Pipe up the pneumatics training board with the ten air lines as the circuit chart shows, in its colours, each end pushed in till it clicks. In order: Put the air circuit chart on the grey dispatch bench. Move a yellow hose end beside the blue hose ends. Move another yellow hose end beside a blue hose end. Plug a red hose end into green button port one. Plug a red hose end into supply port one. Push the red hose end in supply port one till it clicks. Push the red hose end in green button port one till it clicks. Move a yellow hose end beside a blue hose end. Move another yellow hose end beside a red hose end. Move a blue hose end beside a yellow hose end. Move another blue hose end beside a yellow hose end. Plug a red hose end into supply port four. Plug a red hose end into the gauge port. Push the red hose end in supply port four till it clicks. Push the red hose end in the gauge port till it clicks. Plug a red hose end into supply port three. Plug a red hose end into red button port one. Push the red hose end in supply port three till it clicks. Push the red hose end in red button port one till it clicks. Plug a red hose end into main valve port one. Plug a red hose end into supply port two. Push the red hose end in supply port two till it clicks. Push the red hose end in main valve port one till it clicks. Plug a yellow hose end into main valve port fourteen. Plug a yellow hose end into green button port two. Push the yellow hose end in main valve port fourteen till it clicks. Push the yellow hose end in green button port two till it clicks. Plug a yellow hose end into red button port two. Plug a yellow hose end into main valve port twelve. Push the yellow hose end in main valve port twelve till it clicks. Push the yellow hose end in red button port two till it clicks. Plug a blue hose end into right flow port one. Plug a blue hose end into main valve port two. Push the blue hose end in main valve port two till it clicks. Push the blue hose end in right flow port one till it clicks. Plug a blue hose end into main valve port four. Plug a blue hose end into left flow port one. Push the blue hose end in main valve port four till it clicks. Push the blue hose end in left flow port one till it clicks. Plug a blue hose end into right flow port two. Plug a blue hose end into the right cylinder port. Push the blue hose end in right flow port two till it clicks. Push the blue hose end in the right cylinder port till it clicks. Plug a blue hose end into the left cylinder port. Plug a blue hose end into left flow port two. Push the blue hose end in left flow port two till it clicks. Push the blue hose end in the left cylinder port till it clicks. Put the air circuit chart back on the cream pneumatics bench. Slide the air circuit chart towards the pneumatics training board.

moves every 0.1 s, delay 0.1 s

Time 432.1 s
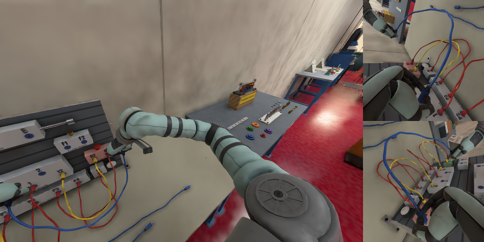C535 R448595331493585552411518458003t515527590i516548592m506537555e537576339 L390596287453586521436483425003t515472590i515452591m506462553e391600208 E462531

Lt501495498i501505498
Lt500497499i500503499
Li501504498
R496497498501498500500t501506498i501493496 L501501503499501499500t500493497i501506496m500500501
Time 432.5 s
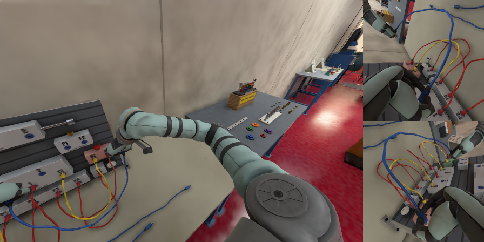C535 R448595331493585552411518458003t515527590i516548592m506537555e537576340 L390596287452585521436482425003t515473591i515452592m506462553e392600209 E462531

R490495496501496501500t501508497i502491495m500501499 L500506508498503498500t501491496i502509495
R481492492502494502500 L498512516495505496500m499500500
R472489490503491502500t501510496i501490495 L496518523493507494500t502490496m500500499
R467490492503489502500i500490494m500500499 L494521526493507493500t502489495i502510495e509500527
